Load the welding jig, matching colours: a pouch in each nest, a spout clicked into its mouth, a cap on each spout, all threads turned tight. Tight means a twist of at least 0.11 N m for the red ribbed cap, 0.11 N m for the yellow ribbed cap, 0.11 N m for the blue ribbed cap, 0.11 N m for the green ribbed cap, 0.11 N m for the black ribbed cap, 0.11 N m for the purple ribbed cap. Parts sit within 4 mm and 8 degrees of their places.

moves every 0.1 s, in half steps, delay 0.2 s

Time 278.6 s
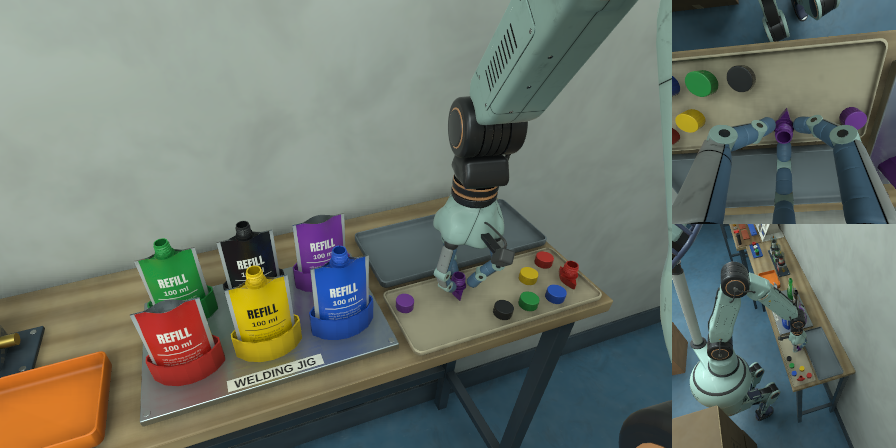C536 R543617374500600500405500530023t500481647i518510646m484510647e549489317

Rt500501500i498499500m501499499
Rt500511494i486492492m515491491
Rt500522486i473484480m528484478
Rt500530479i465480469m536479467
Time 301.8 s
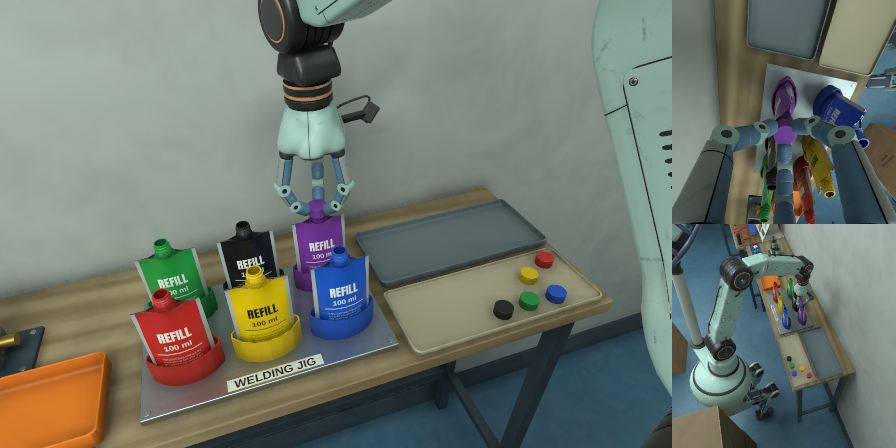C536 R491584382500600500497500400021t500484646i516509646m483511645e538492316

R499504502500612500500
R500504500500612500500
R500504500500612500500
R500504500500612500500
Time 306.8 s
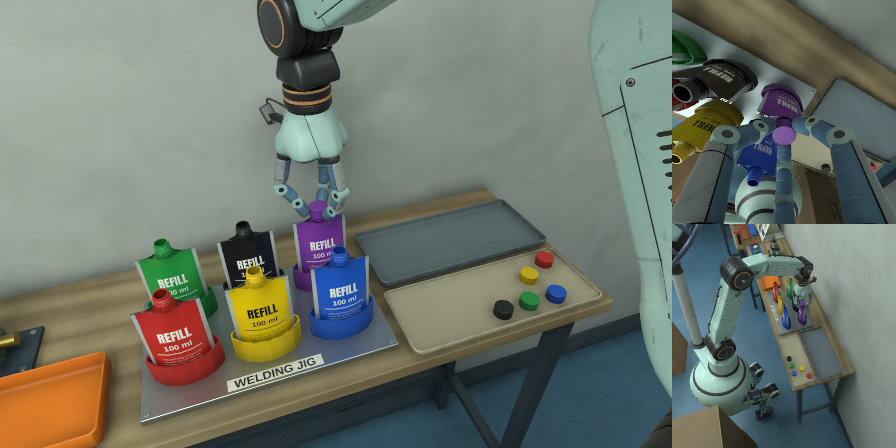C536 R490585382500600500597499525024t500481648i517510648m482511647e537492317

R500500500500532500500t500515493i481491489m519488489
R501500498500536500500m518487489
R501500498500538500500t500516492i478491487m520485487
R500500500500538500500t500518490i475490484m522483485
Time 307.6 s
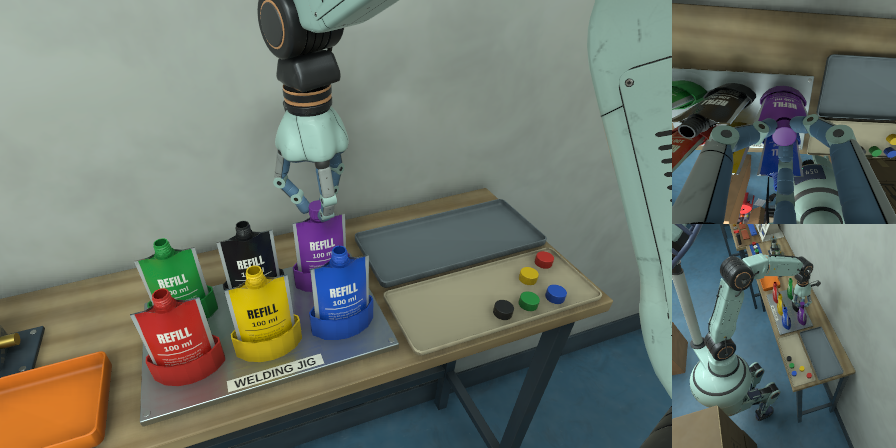C536 R490586382500600500598500480021t500483646i517507646m485512646e537492317

R500500500500518500500
R500500500500500500500i471492482m521479483
hold
Ri470493482
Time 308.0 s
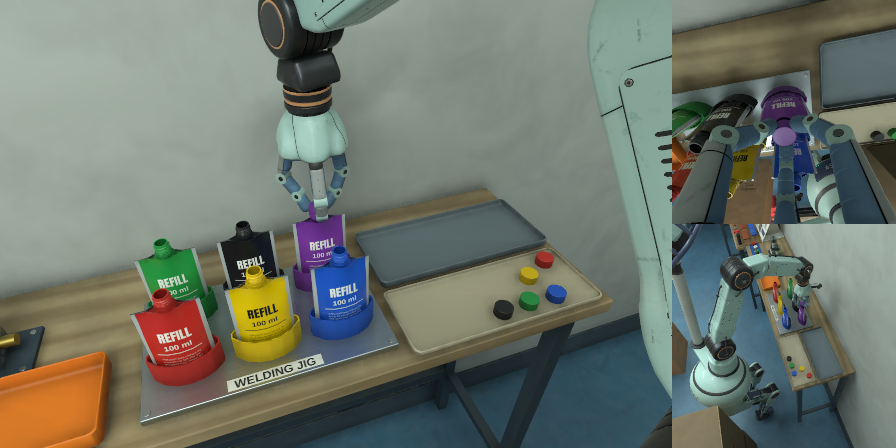C536 R490586382500600500592500461021t500483646i517506646m485512646e537492317

R500500500500500500500
hold
Rt500518490i474490484m522484485
Rt500508497i487496495m509491495
R500502500t500499500i501500500m499500500
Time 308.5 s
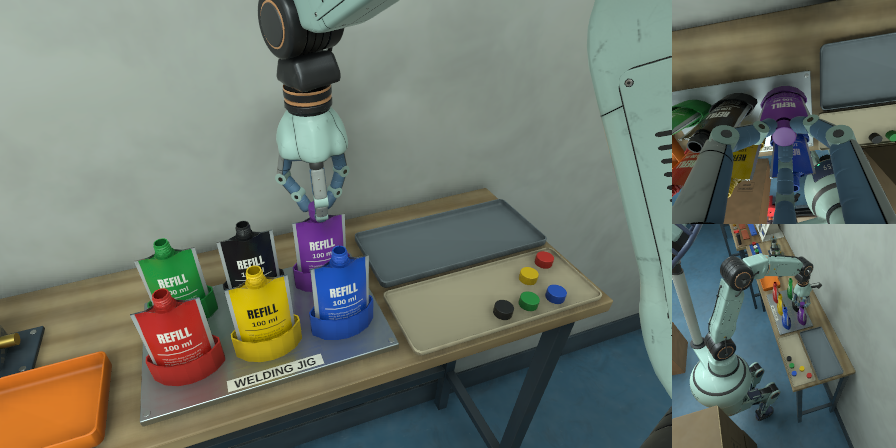C536 R490586382500600500593500464021t500483646i516507646m484511646e537492317

Rt500497500i502501500m498501500
R500500500t500496500i503502500m496502500
Rt500490500i508507500m490504500
R500498500t500490500i508507500m490503500
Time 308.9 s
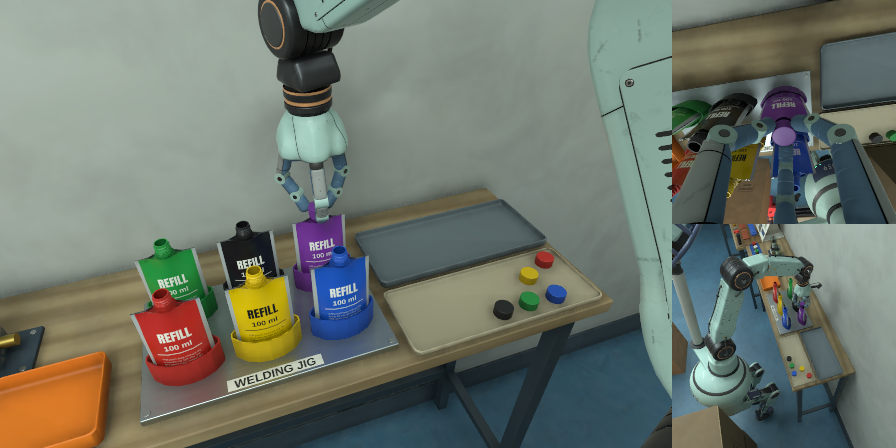C536 R490586382500600500593500464026t500480646i519507647m483513646e537492317

R500484500t500494500i505505500m494501500
R501464498
R518458494500490500500i500501500
R539462489500476500500
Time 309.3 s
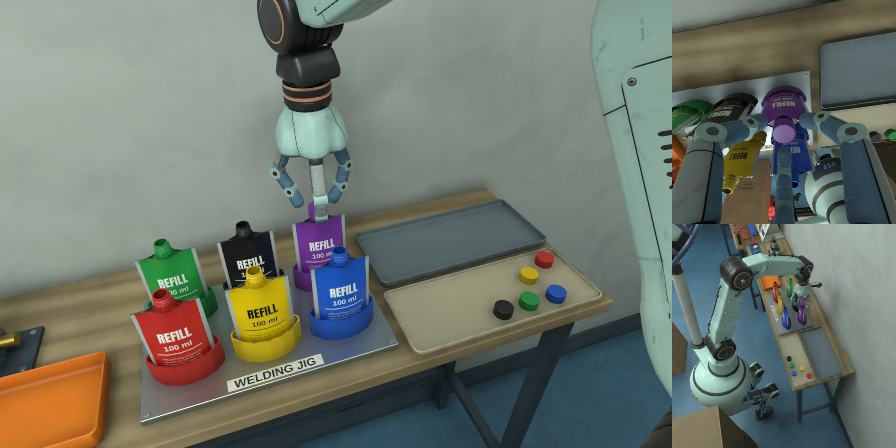C536 R490585382500600500593500464044t500470647i526514647m474516646e538492316

R564482481500452500500
R581504477500426500500
R588524475498412499500
R585538476498410499500
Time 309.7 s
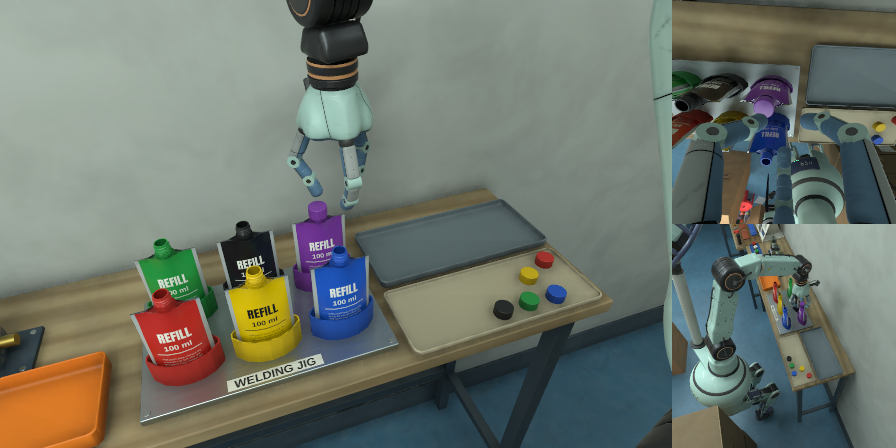C536 R501578379500600501600500490044t500470647i526514647m474515646e543488311

R585546476500406500500
R583548474500406500500
R583548474500406500500
R582550476500406500500
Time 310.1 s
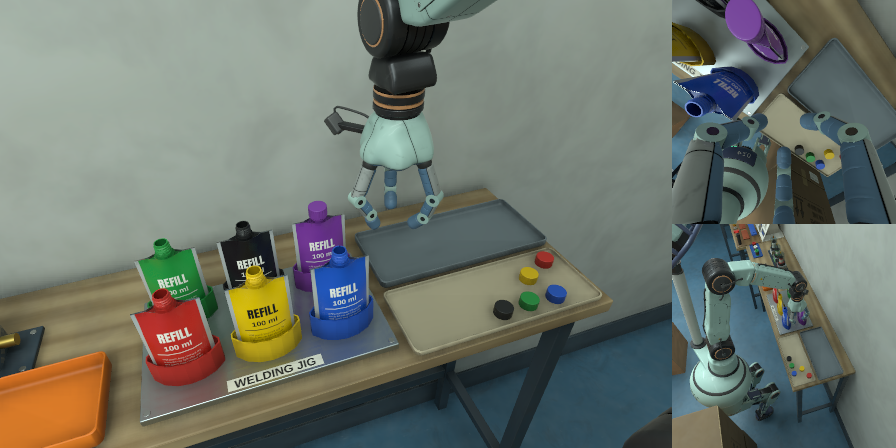C536 R519586373500600500584500555044t500470647i526514647m474515646e549484303

R582550476500406497500
R582548476500408497500
R583550474500406500500
R583550474500406500500
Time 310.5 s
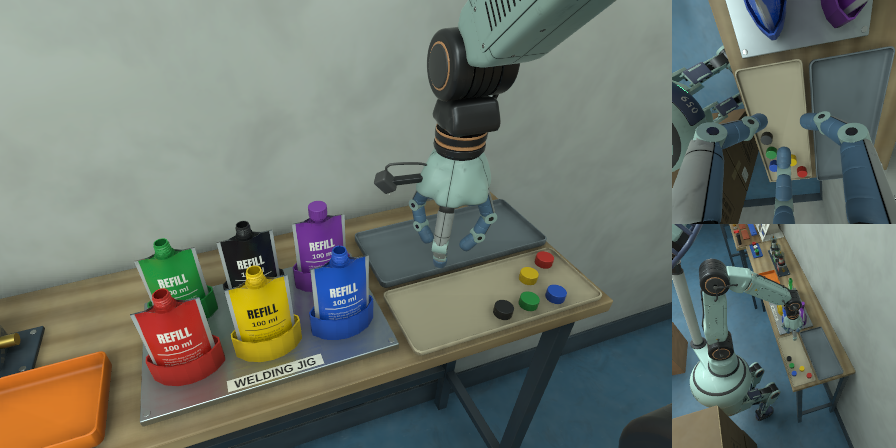C536 R537597368500600500529500596044t500470647i526514647m474515646e552483300

R578548477501408498500
R565544480500414497500
R543542487498436499500
R518540494498466499500
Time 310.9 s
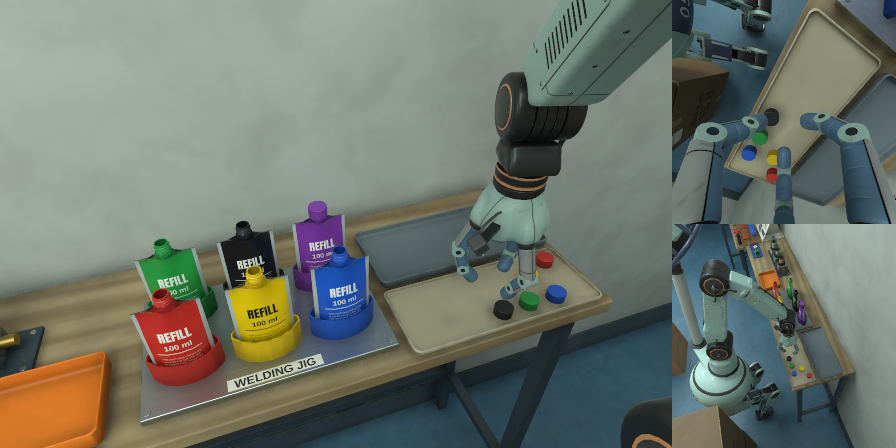C536 R554608363499600500462499592044t500470647i526514647m474515646e553484302

R504528498501486498500
hold
R500502500500498500500
R500500500
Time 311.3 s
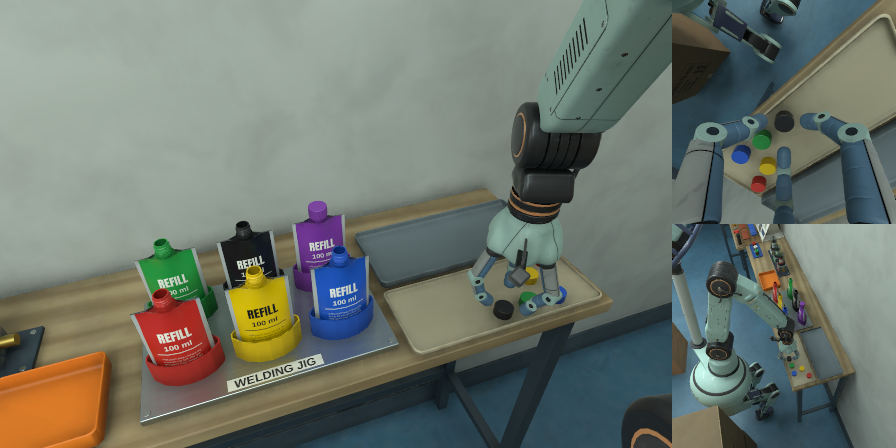C536 R558615362500600500441500581044t500470647i526514647m474515646e553485307

hold
hold
R499514502t500502500i498499500m501499500
R500528503t500505500i495498500m504498500
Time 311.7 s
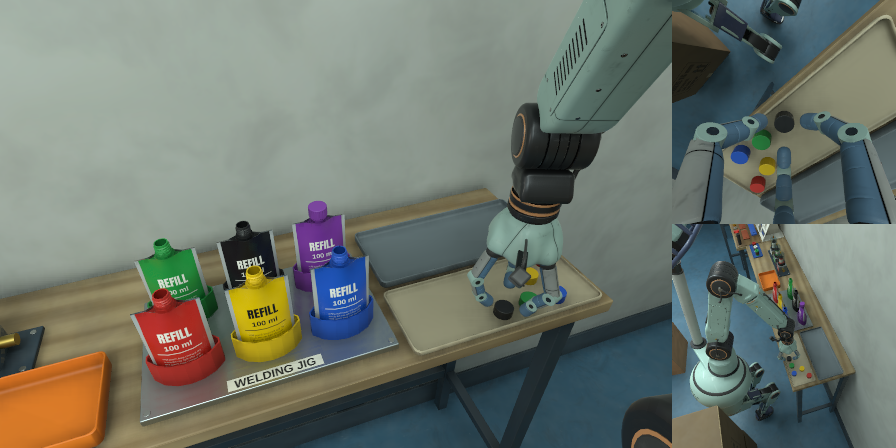C536 R558615362500600500441500581044t500470647i526514647m474515646e553485308

R500530503t500505500
R502522501t500505500i495498500m504498500
R500512500t500505500i496497500m504498500
Ri496497500
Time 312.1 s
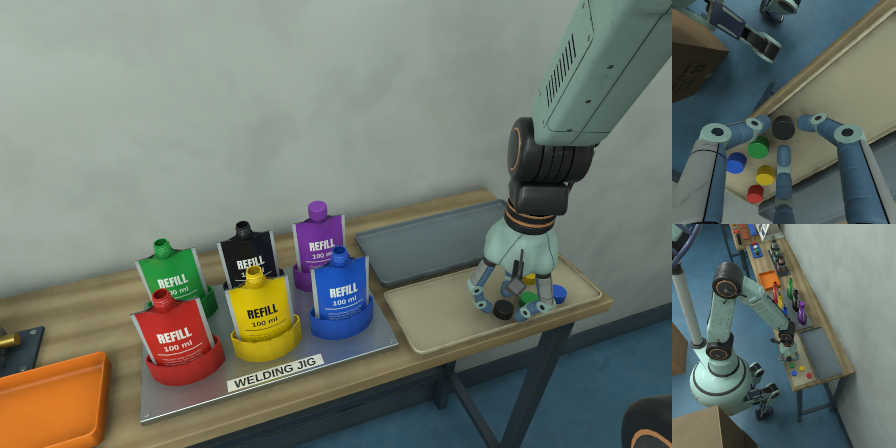C536 R558620362500600500441500581036t500475647i522513647m477514646e553487312

Rt500504500i496497500m504498500
Rt500505500i495497500m503498500
Ri495497500m503498500
Rt500503499i495498498m504498499
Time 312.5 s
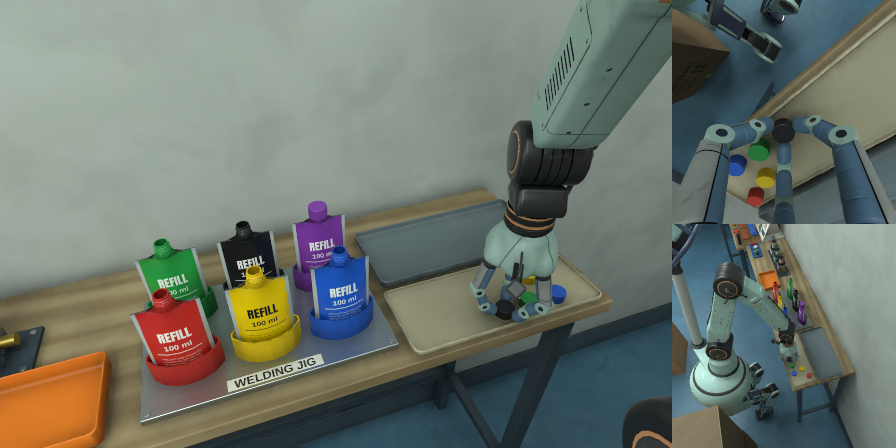C536 R558621362500600499441501581027t500479646i517510647m481511646e553487313

Rt500511495i486492492m514492493
Rt500518491i477487485m523487486
Rt500520489i476486483m525485484
hold
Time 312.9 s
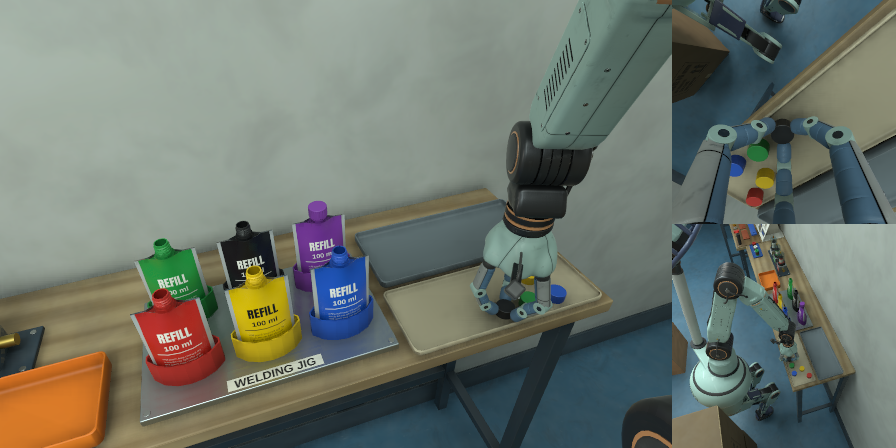C536 R558621362500600500441500581022t500480646i514508646m482510646e553487313

R500498500
R500480500
R493460502500496500500
R469448505501478498500
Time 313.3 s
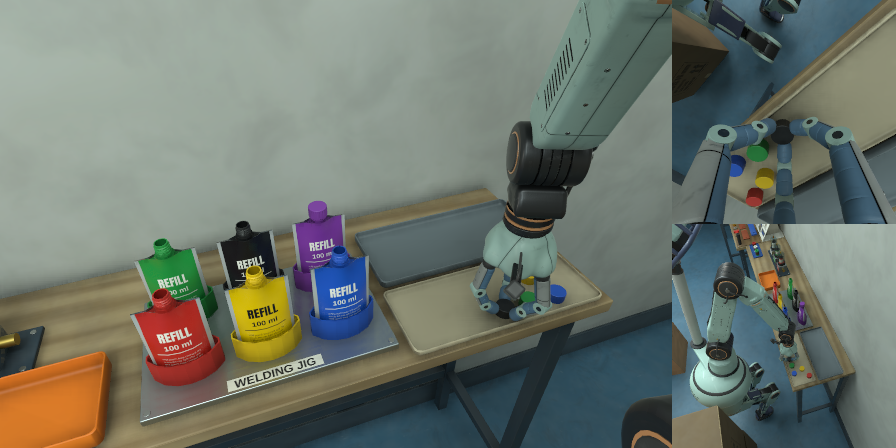C536 R558620362500600500441500581021t500481645i514508645m483511646e553487313

R441448507500456500500
R420448510500432500500
R410446512499414502500
R407444512499404502500
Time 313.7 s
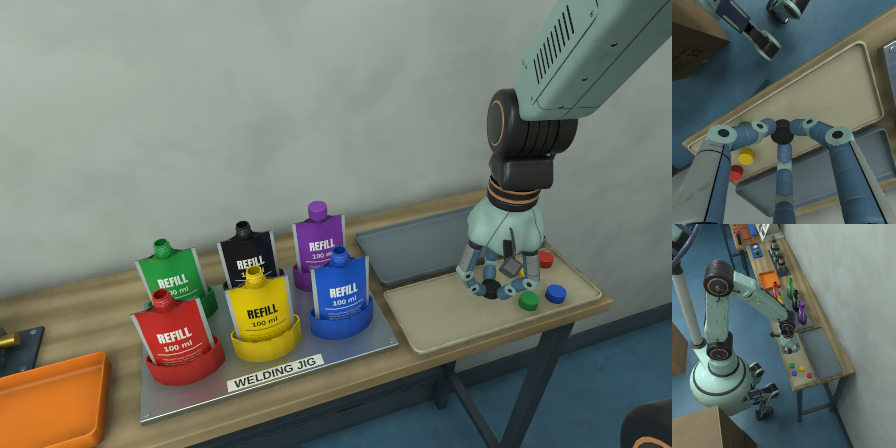C536 R549610363500600500424500565021t500481645i514508645m483511646e552484305

R407444512499402502500i478487485m524484484
R407444512499404502500
R404444512499404502500
R406448511499406502500
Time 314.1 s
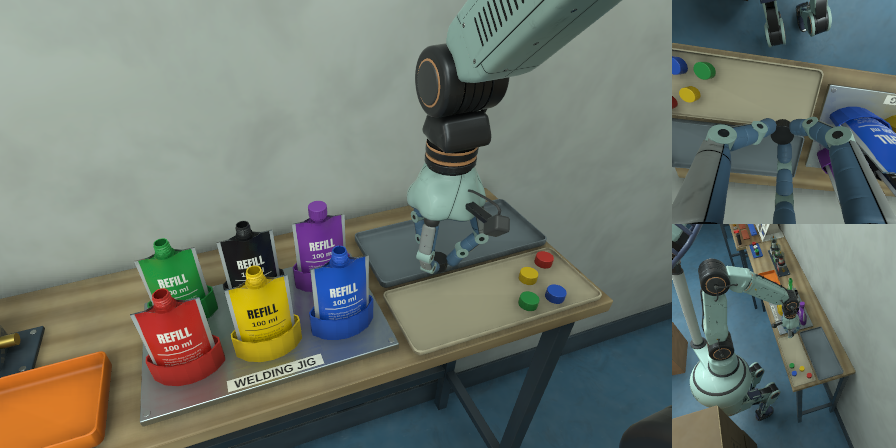C536 R529597366501600500400501499021t500481645i514508645m483511646e552483300

R406448511500404503500
R404452512500406503500
R402456513499404502500
R399464513499404502500
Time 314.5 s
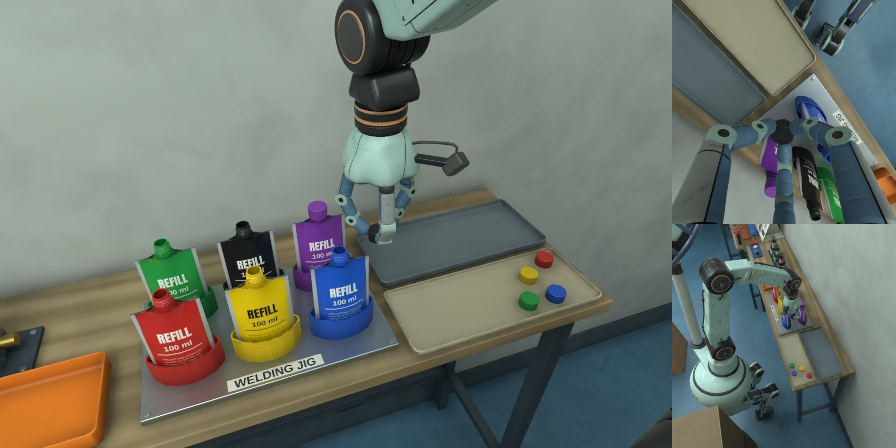C536 R509585368501600500425501433021t500481645i514508645m483511646e549484302

R396472513499404502500m524483484
R396482513500406503500
R395492512500404503500
R399498513499402502500
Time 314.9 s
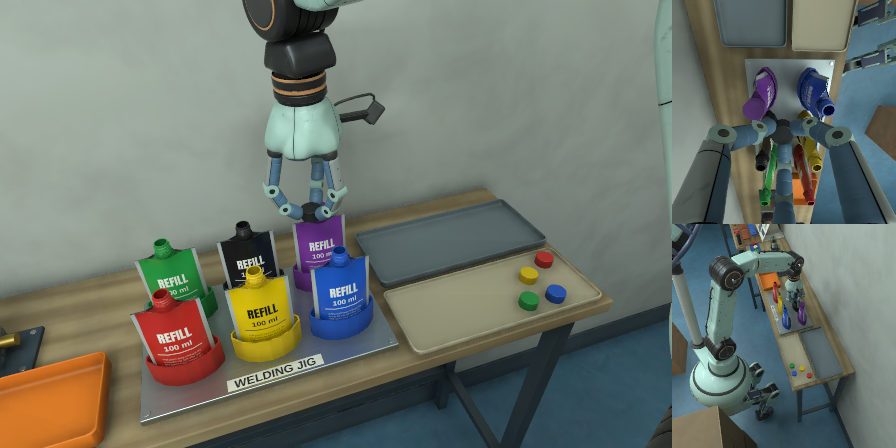C536 R487578371501600500488500401021t500481645i514508645m482510646e542488309

R413504512500410500500
R441512507500434503500
R472520502500464503500
R493514502
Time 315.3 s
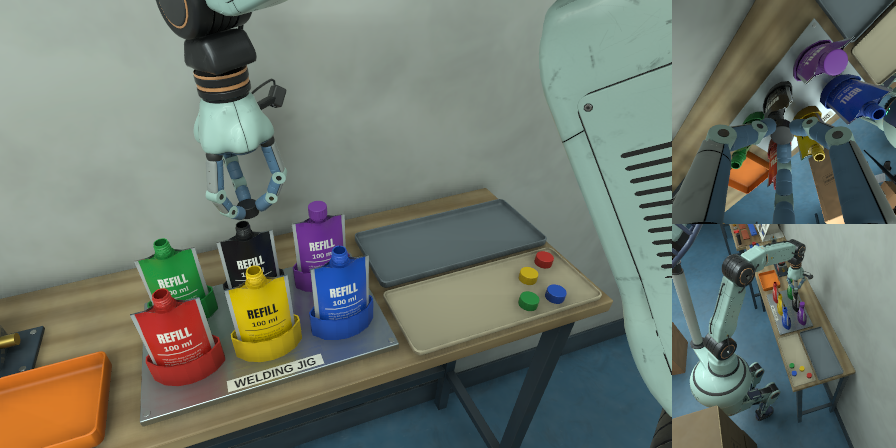C536 R468577373501600500548499412021t500481645i514508645m482510646e529495317

R500506500502496501500
hold
hold
hold
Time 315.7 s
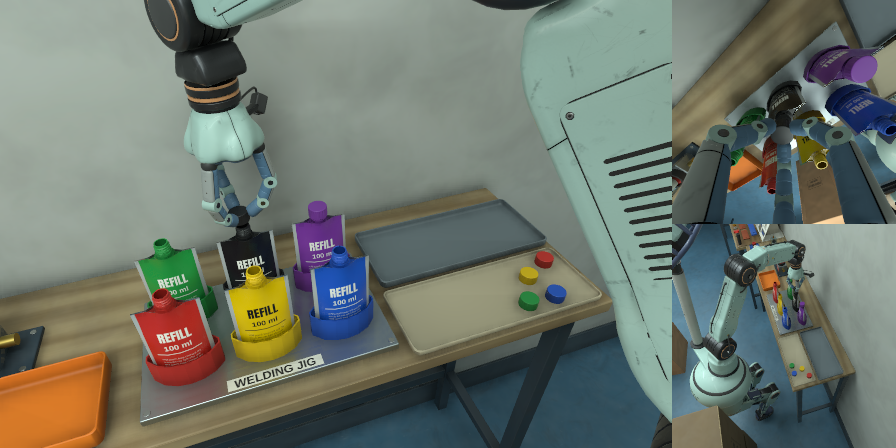C536 R464580374500600500562500422021t500481645i514508645m482510646e527497318

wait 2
R502504501500498500500
R504508501500496500500t499519490m524482483
R504514501
R503516500
